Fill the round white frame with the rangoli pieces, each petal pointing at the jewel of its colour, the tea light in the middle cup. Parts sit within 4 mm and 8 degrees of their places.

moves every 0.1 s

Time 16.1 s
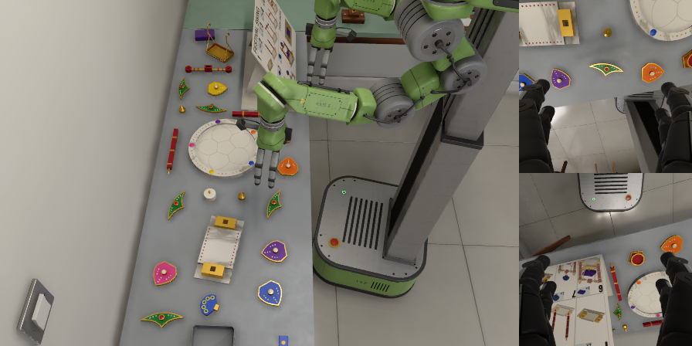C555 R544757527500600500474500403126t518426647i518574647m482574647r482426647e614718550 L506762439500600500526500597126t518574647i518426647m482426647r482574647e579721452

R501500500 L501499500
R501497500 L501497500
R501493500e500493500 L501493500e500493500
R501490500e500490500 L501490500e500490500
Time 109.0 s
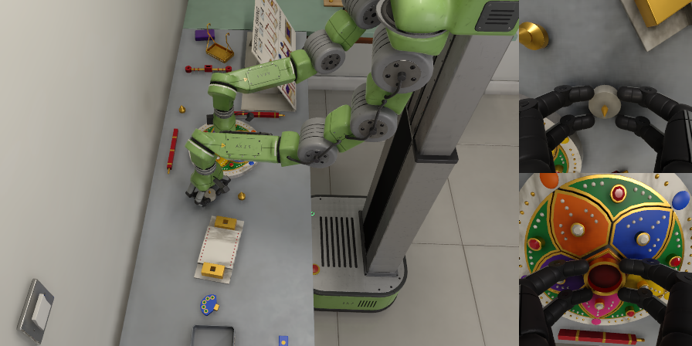C555 R470812493496600499512499401031t519476630i518522630m482521630r482477631e546737517 L460817447498600503426501432020t518518630i518482630m482482630r482518630e535736433

R501504500 L502502500t500498500i500505500m500505500r500495500
R501504500 Lt500502500i500502499m500501499r500498499
R501504500 Lt500500498i500505497m500505497r500494497
R500503500m500496499 Lt500498497i500508495m500508496r500491495
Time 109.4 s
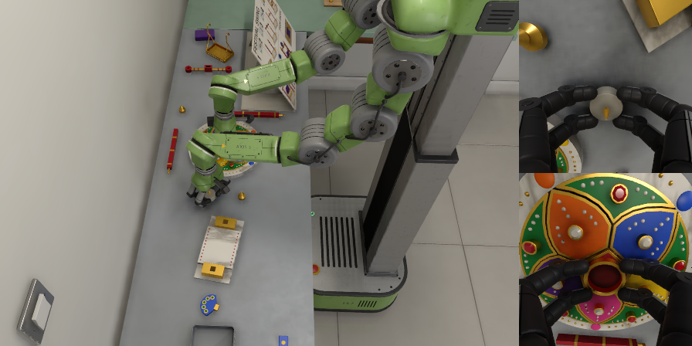C555 R470814493495600499512499401031t519476630i518522630m482521630r482477631e545738517 L460818447498600503426500432019t518519630i518484631m482484630r482517631e535736433

R500502500t500501499i500496498m500497499r500505498 Lt500497498i500508496
R501501501t500501500i500498500m500499500r500502500
R502501501t500499500i500501500m500501500r500499500
Rt500498500r500498500
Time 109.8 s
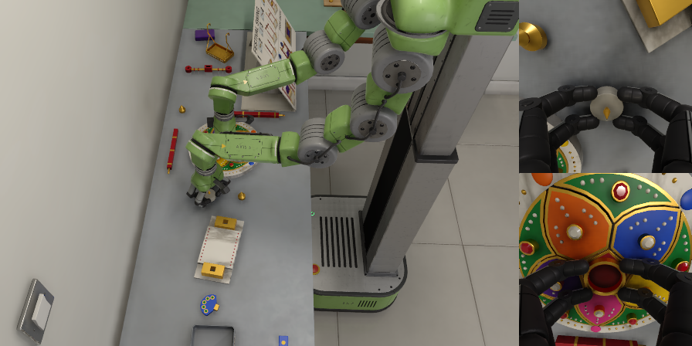C555 R470815493495600499512499401031t519476630i518523631m482522630r482477631e545738517 L460818447498600503426501432020t518519630i518484630m482486630r482517631e535736433

Rt500497500i500502500m500502500r500497500
R501500500t500497500i500503500m500503500r500497500
Rt500496500i500506500m500507500r500495500
Rm500508500
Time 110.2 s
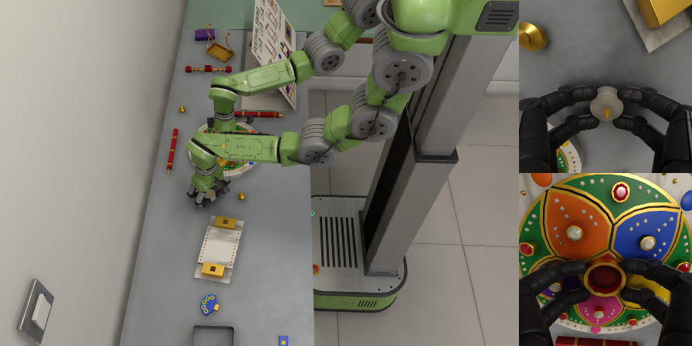C555 R470815493495600499512499401038t519472630i518526631m482525630r482473631e545738517 L460818447498600503426501432020t518519630i518484630m482486630r482517631e535736433

Rt500498501m500505500
Rm500502500
R501495500
R501488500
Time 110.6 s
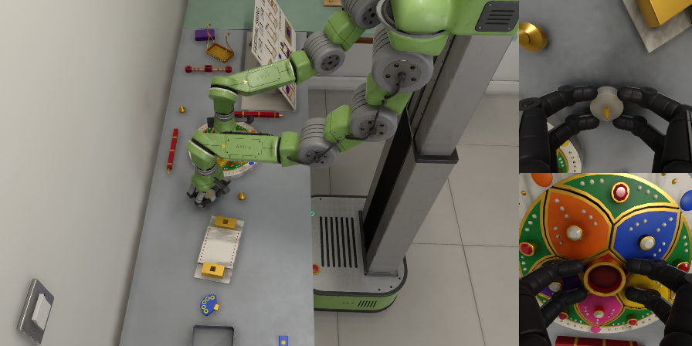C555 R470814493495600499512499401044t519470631i518529631m482530630r482470631e545738517 L460818447498600503426501432020t518519630i518484630m482486630r482517631e535736433

R504477501t500497502i500505503m500504503r500496502 L501495500
R510465502t500493507i500510510m500510510r500491509 L501489501
R521458503t500488514i500511514m500511514r500492512 L503482507
R532458505i500508510 L505478517499501501500
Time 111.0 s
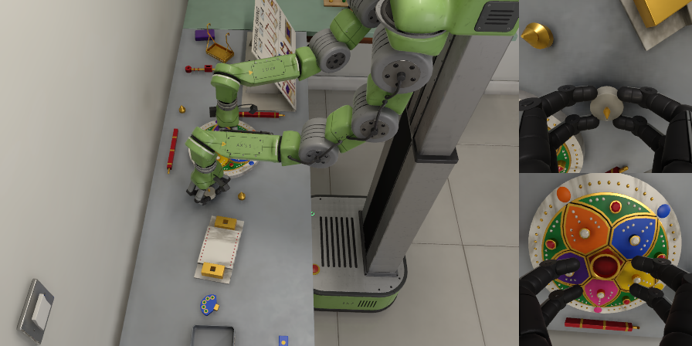C555 R474801493495600499512499401060t519463638i518539640m482539640r482462639e551737519 L460814448498600503426500432020t518519630i518484630m482486630r482517631e536736433

R541463506i500504505m500504505r500495506 L508478530499503500500
R547470507t500498502m500501502 L510482543499504500500e500499513
R550476508t500497501e540494514 L512487551499505499500e498500517
R552481509t500501499 L512491555500505499500e496498519
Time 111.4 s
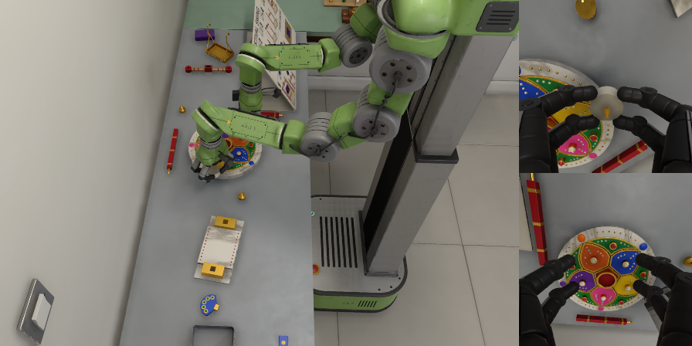C555 R493788496494600499512499401071t519457646i518543645m482543645r482457645e568737524 L464807464498600501423499436020t518519630i518484630m482486630r482517631e538736438

R553485509t500500499 L512493554500505500500e494495520
R554489508 L513497552500505500500
R551492507 L511498546500504500500
R545495506 L509499537500503499500
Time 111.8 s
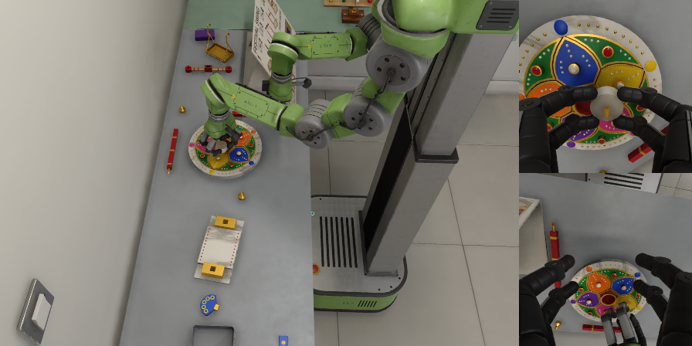C555 R514783500495600499512499401070t519457645i518543645m482543645r482457645e587733533 L469805486498600500419499442020t518519630i518484630m482486630r482517631e536733446

R535498505 L506501526
R523499503 L504505514
R512500501 L502506505
R505500499 L501503500
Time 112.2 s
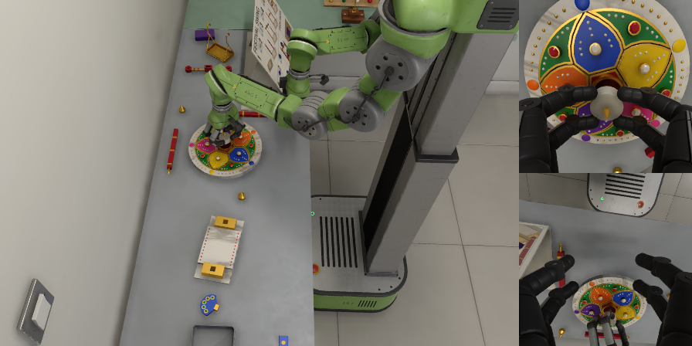C555 R525782502495600499512499401070t519457645i518543645m482543645r482457645e595731538 L471807494499600500418499443020t518519630i518484630m482486630r482517631e534732451

hold
hold
hold
hold
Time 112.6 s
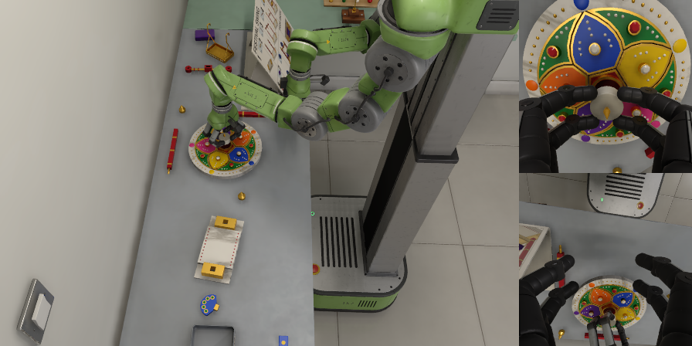C555 R525782502495600499512499401070t519457645i518543645m482543645r482457645e595731539 L471807494499600500418499443020t518519630i518484630m482486630r482517631e534732450

L501504498502501502500
L500508498503501502500
L501509498502501501500
L500505499
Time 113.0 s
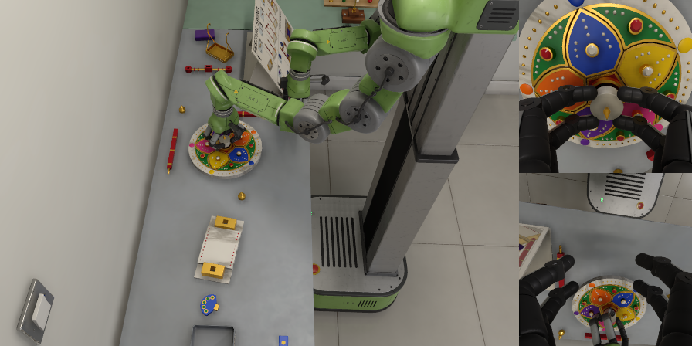C555 R525782502495600499512499401070t519457645i518543645m482543645r482457645e595731539 L470810493498600503417500444020t518519630i518484630m482486630r482517631e535733449

L501504499
L501503500
L501504500
L501505499
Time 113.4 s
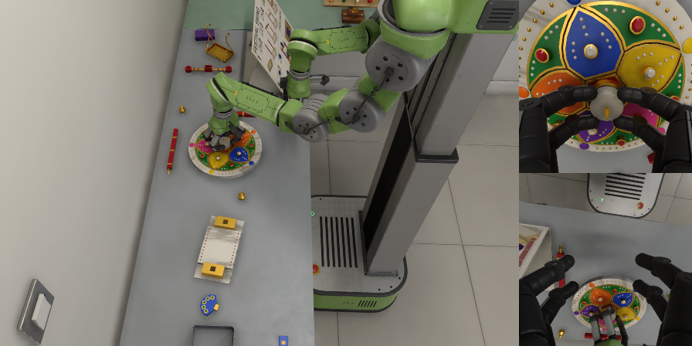C555 R525782502495600499512499401070t519457645i518543645m482543645r482457645e595731539 L470812493497600503417499444020t518519630i518484630m482486630r482517631e535733449

L501504499
L501503500t500497499i500507497m500504498r500493497
Lt500499500i500502499m500501500r500498499
L501501499t500501500i500499500m500499500r500501500
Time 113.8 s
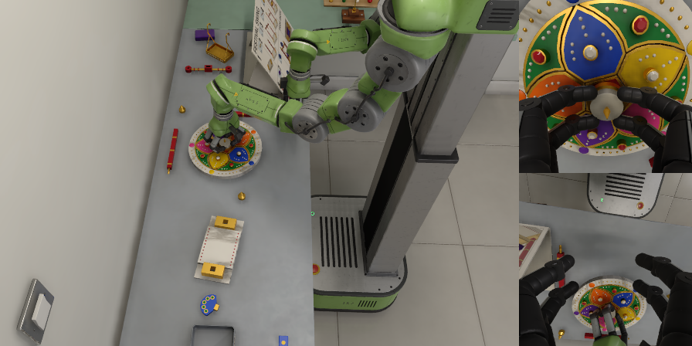C555 R525782502495600499512499401070t519457645i518543645m482543645r482457645e595731539 L470813494497600503417499444020t519519630i518484631m482486630r482517631e534733450

Lt500502500
Lt500503500i500497500m500498500r500502500
Lt500503500i500497500m500497500r500503500
Lt500505500i500493500m500493500r500506500
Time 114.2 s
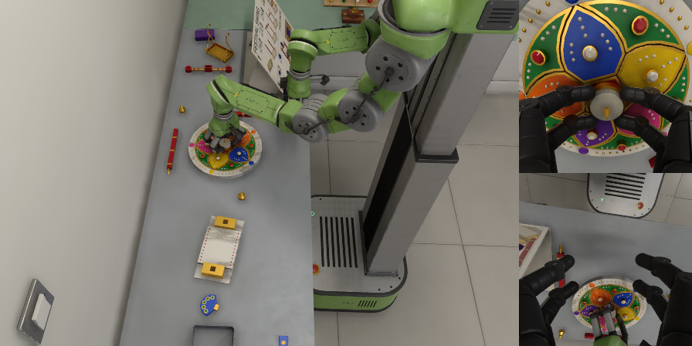C555 R525782502495600499512499401070t519457645i518543645m482543645r482457645e595731539 L470813493497600503417499444025t519522630i518481630m482483630r482519631e534733449

Lt500502500i500493500m500493500
Li500493501m500494501
Li500495501
L501496500t500500501i500499501
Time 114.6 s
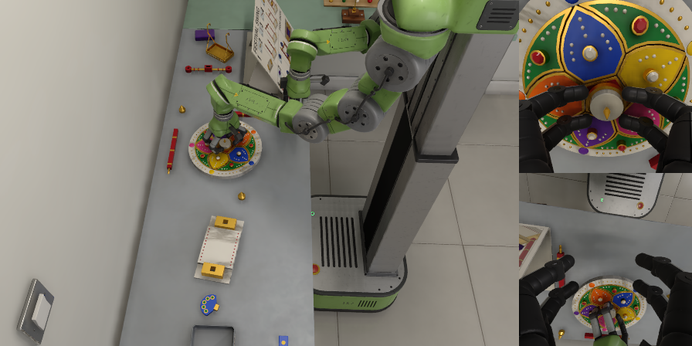C555 R525782502495600499512499401070t519457645i518543645m482543645r482457645e595731539 L471813493497600503417499444034t519524630i518474631m482477631r482524631e534733449

L501491500i500501500
L501481499t500504501i500498500m500495500r500504500
L502469497t500509502i500492502m500490502r500510502
L506462491t500512507i500487509m500486509r500514509
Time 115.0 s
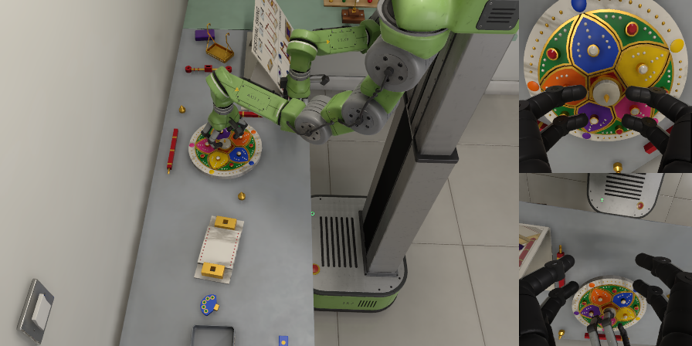C555 R525782502495600499512499401070t519457645i518543645m482543645r482457645e595731539 L471804493497600503417499444044t519530632i518470632m482470632r482530632e536733448

L513460483t500514514i500485514m500485514r500515514
L519463474i500490511
L523468467i500495506m500495506r500505506
L525474462t500503502
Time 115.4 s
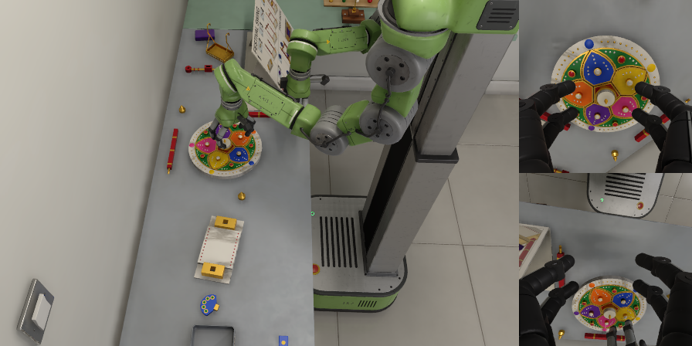C555 R525782502495600499512499401070t519457645i518543645m482543645r482457645e595731538 L479789482496600504417499444069t519542646i518457645m482457645r482543645e545735441

L527480460t500503501
L528485460t500500499
L529489459t500499499
L527492462
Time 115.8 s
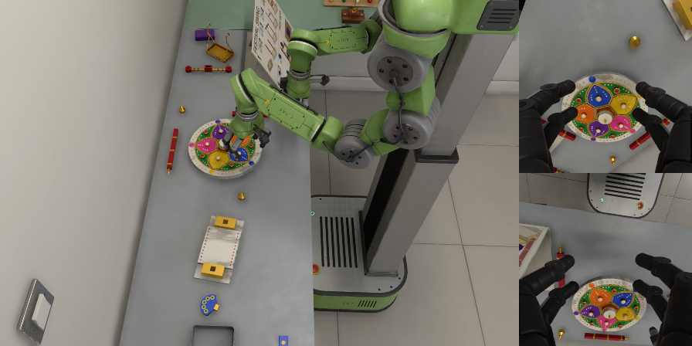C555 R525782502495600499512499401070t519457645i518543645m482543645r482457645e595731538 L490783465497600504417499444070t519543645i518457645m482457645r482543645e559736431

L523496467
L518499475
L512499484
L507499491
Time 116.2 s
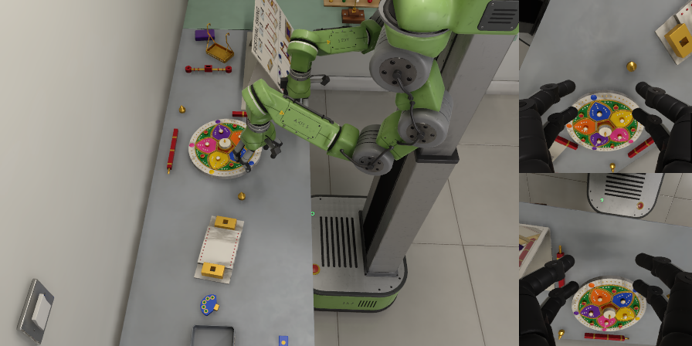C555 R525782501495600499512499401070t519457645i518543645m482543645r482457645e595731538 L497782456497600503417499444070t519543645i518457645m482457645r482543645e569735427

L503500496
hold
hold
hold
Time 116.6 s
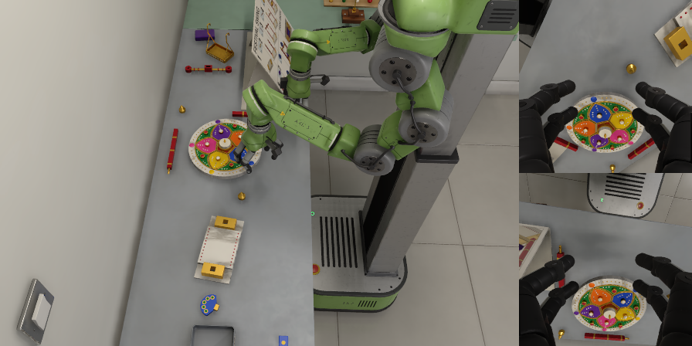C555 R525782502495600499512499401070t519457645i518543645m482543645r482457645e595731538 L497782455497600503417499444070t519543645i518457645m482457645r482543645e569735426

hold
hold
hold
hold
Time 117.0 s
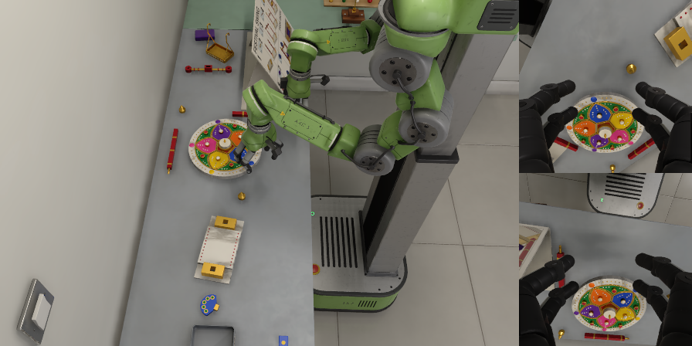C555 R525782502495600499512499401070t519457645i518543645m482543645r482457645e595731538 L497782455497600503417499444070t519543645i518457645m482457645r482543645e569735426

done
